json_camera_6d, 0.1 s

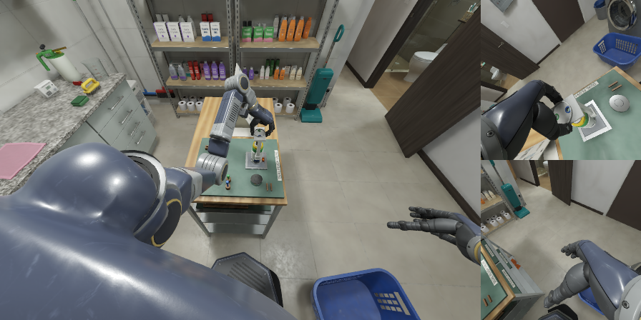R 429 151 418, -39 12 91, 90 -16 40, 96, tips 15 -12 123, 21 106 124, 4 106 125, -13 107 122, -28 104 102. L 91 -118 715, -5 59 80, -100 -5 -3, 45, tips 14 -12 124, 18 -72 125, 4 -72 125, -10 -43 56, -22 -42 51. Head 32 53. Camera 729, -1 -60 -80
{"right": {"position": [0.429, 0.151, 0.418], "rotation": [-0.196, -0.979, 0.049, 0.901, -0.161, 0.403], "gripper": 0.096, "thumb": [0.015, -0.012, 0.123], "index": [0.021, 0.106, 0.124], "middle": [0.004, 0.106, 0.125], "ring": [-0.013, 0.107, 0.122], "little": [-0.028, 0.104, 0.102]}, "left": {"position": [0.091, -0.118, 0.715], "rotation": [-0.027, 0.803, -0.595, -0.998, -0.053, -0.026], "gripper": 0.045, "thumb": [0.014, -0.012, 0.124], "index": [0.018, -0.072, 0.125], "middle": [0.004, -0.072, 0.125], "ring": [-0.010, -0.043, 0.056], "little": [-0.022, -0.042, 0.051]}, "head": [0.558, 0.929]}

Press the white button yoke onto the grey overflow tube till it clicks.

{"right": {"position": [0.430, 0.150, 0.419], "rotation": [-0.197, -0.979, 0.050, 0.901, -0.160, 0.403], "gripper": 0.096, "thumb": [0.015, -0.012, 0.123], "index": [0.021, 0.106, 0.124], "middle": [0.004, 0.106, 0.125], "ring": [-0.013, 0.107, 0.122], "little": [-0.028, 0.104, 0.102]}, "left": {"position": [0.091, -0.110, 0.727], "rotation": [-0.022, 0.798, -0.603, -0.998, -0.054, -0.035], "gripper": 0.030, "thumb": [0.022, -0.071, 0.098], "index": [0.020, -0.040, 0.113], "middle": [0.005, -0.042, 0.111], "ring": [-0.010, -0.043, 0.056], "little": [-0.022, -0.042, 0.050]}, "head": [0.558, 0.929]}
